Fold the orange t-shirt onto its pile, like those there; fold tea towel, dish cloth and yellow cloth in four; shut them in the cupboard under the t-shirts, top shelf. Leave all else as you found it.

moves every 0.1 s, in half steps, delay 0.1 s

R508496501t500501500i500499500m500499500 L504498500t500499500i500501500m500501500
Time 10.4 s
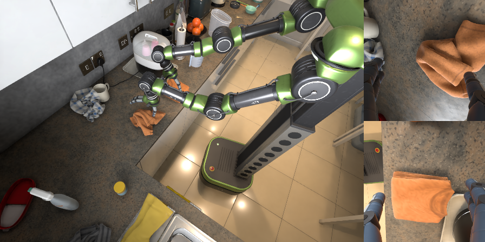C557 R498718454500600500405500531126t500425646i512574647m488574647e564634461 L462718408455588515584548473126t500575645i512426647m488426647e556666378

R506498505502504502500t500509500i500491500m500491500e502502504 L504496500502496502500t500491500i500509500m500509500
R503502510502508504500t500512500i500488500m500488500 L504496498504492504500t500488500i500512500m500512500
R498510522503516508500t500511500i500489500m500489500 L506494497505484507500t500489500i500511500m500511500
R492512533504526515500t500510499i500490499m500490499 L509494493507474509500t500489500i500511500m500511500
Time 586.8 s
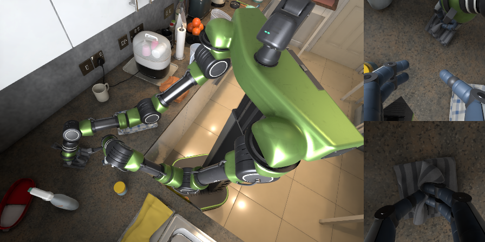C557 R380738337476596514517490598000t500493644i512507646m488507646e476684379 L428705330458591505466479592049t500534645i512467646m488467647e527709303

Rt500478502i500520501m500520501
Rt500488501i500511501m500511501
Rt500496501
Ri500500501
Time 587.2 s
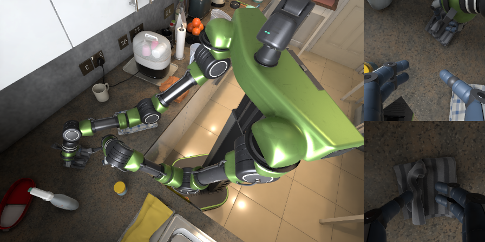C557 R380738337476596514517490598036t500473645i512526646m488525646e476684379 L428705330458591505466479592049t500534645i512467646m488467647e527709303

Rt500501500m500499500
Ri500499500
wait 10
R502498500496500500500
R502500500492500499500
R502502500488500499500
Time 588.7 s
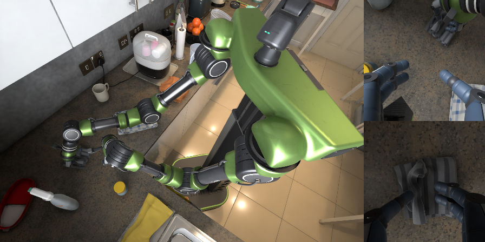C557 R380738337476596513517491598034t500474645i512525647m488525646e476684379 L428705330458591505466479592049t500534645i512467646m488467647e527709303

R502504500484500498500
R504504500480500498500
R504504500478500496500
R504504500480500496500
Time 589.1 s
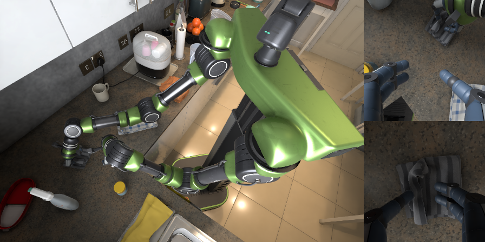C557 R380739337478597503517500599034t500474645i512525647m488525646e477685382 L428705330458591505466479592049t500534645i512467646m488467647e527709303

R502502498480500498500
R501502492482500500500
R501500490482500500500
R500500486484500500500
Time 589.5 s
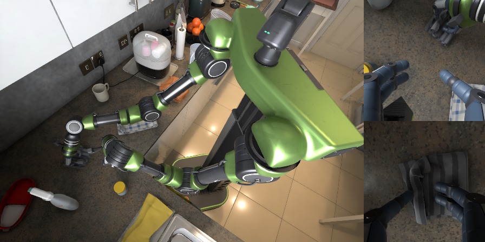C557 R380740335479597492517512598034t500474645i512525647m488525646e477686384 L428705330458591505466479592049t500534645i512467646m488467647e527709303

R500500484486500502500
R498498480488500503500
R498498478487500505500
R501496476487500505500
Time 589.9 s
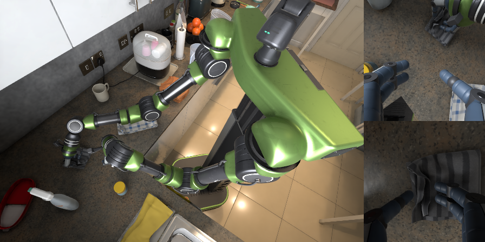C557 R379740332478596484517520596034t500474645i512525647m488525646e477686385 L428705330458591505466479592049t500534645i512467646m488467647e527709303

R501498476489500505500
R499498476491500505500
R499498476492500503500
R499496476492502503500
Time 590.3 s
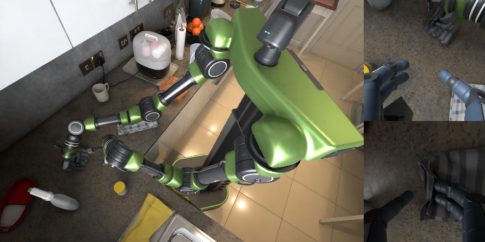C557 R378740328476594477516527595034t500474645i512525647m488525646e477687385 L429705330458591505466479592049t500534645i512467646m488467647e527709303

R499496476492502503500
R499496476493502505500
R499496476493500505500
R500498480
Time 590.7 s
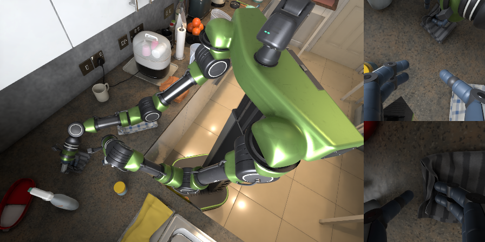C557 R377739323474593473517532593034t500474645i512525647m488525646e477686383 L428705330458591505466479592049t500534645i512467646m488467647e527709303

R502498484496500504500
hold
R502498498
hold
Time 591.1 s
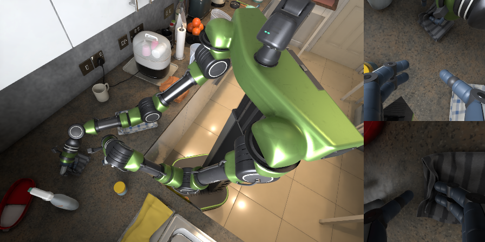C557 R377739320472592471516534593034t500474645i512525647m488525646e477686382 L428705330458591505466479592049t500534645i512467646m488467647e527709303

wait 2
R502492500496500500500
R500488498494498497500
R500484496490498497500
R499482492488498497500
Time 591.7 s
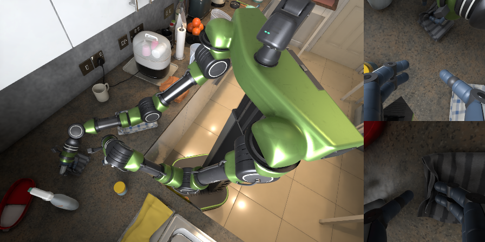C557 R377739320472591470516535592034t500474645i512525647m488525646e477686383 L428705330458591505466479592049t500534645i512467646m488467647e527709303

R499488488
R498492482494500499500
R496500477
R496506477498500500500
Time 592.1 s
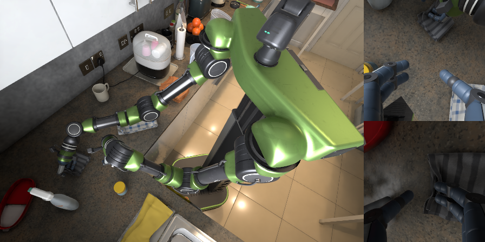C557 R376737318474590465516540590034t500474645i512525647m488525646e475684383 L428705330458591505466479592049t500534645i512467646m488467647e527709303

R498508484
R499506490
R503502494
hold
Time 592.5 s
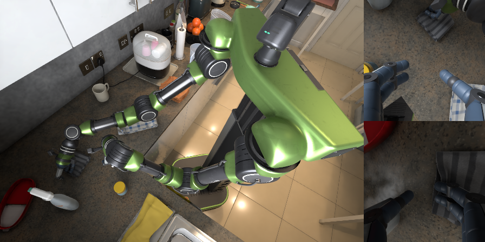C557 R375738315474590464516541590034t500474645i512525647m488525646e473680381 L428705330458591505466479592049t500534645i512467646m488467647e527709303

R504498500
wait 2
R502500500
R502502500
R504502500
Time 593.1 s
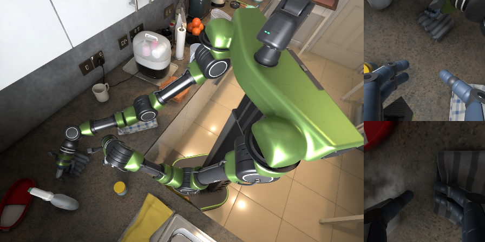C557 R375739315474590464516541590034t500474645i512525647m488525646e472680380 L428705330458591505466479592049t500534645i512467646m488467647e527709303

R504502502
R504504502
R504504502
R504504500
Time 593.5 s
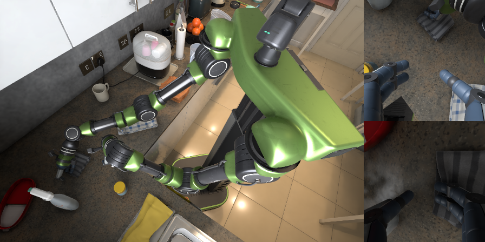C557 R375740315474590464516541590034t500474645i512524646m488525646e472679380 L429705330458591505466479592049t500534645i512467646m488467647e527709303

R504504500m500501500
hold
Rm500502501
R504502500
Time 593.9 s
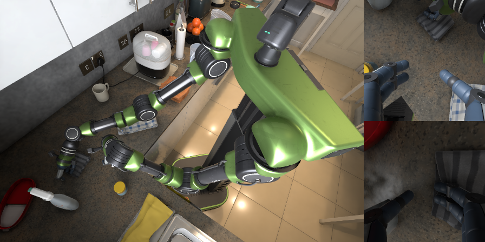C557 R375740315474590464516541590033t500474645i512524646m488523646e472679380 L429704330458591505466479592049t500534645i512467646m488467647e527709303

Rm500503501
hold
Rm500504502
hold
Rm500505502
hold
hold
Rm500506502
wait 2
R504494502m500506501
R505482507m500507501
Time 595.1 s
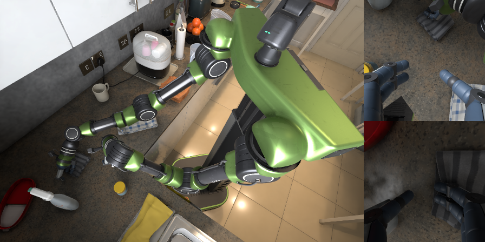C557 R375740315474590464516541590033t500474645i512524646m488524647e472678380 L429704330458591505466479592049t500534645i512467646m488467647e527709303

R510464515502500500500
R515450526506500501500m500504501
R521442532510500501500m500498500
R524440537514500502500m500495499
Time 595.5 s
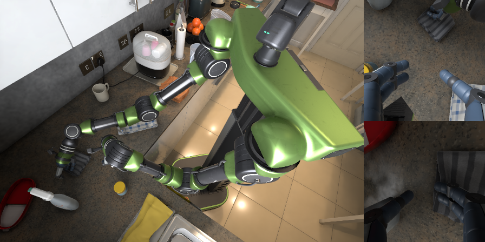C557 R376735317474590465516540590036t500474645i512524646m488530648e475683382 L428705330458591505466479592049t500534645i512467646m488467647e527709303

R526444539516500502500
R527448543518500500500
R527450545520502500500
R527448545520502500500
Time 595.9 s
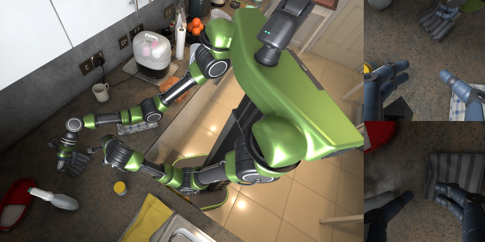C557 R380726324473593473516531594034t500474645i512524646m488526647e479688384 L429704330458591505466479592049t500534645i512467646m488467647e527709303

R529448543520502500500
R527450543520500500500
R524458537518500500500
R519468528514500502500
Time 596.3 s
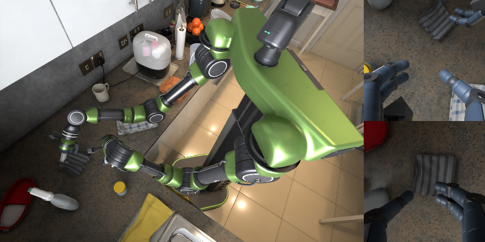C557 R384717332473595485516520597034t500474645i512524646m488525647e482691385 L428705330458591505466479592049t500534645i512467646m488467647e527709303

R512480515
R507490507
hold
hold
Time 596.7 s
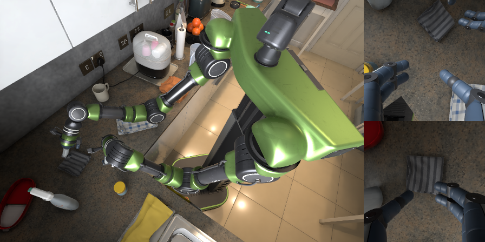C557 R387713336472596491516514598034t500474645i512524646m488525647e482692385 L428705330458591505466479592049t500534645i512467646m488467647e527709303

hold
hold
hold
R502498498
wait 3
B498499503
R502498500 B490494512
B477487525
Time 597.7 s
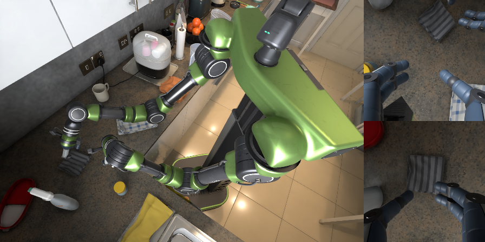C557 R387713335472596491516514598034t500474645i512524646m488525647e482692385 L429705330458591505466479592049t500534645i512467646m488467647e528709303

R508494503500500500500 B465480538
B456475548
B450471555
B447469559
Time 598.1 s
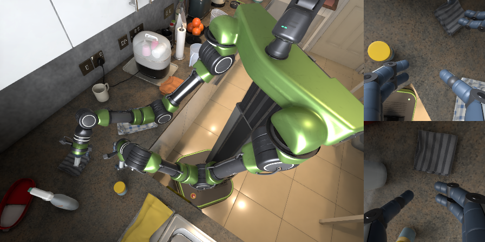C557 R405712325474596488504514599034t500474645i512524646m488525647e491692386 L447704325458591500455479587049t500534645i512467646m488467647e545709309

B448469559
B452471555
B459475547
B468481536
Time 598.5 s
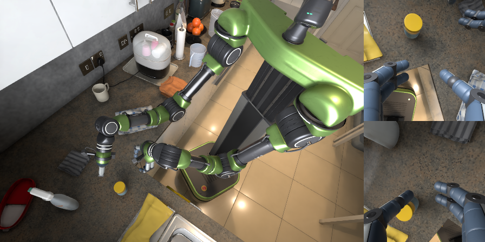C557 R430712315476596483487514598034t500474645i512524646m488525647e505691389 L472704322458591493441479578049t500534645i512467646m488467647e571708323

B480489523
B492496510
hold
hold
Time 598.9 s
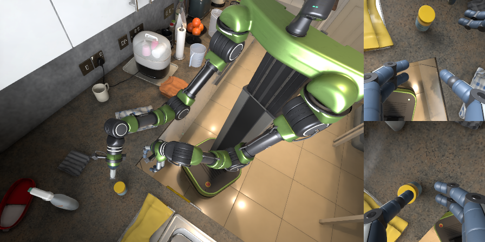C557 R439712313477596482482514597034t500474645i512524646m488525647e511691391 L480704322459591490437479575049t500534645i512467646m488467647e582708330

hold
hold
hold
hold
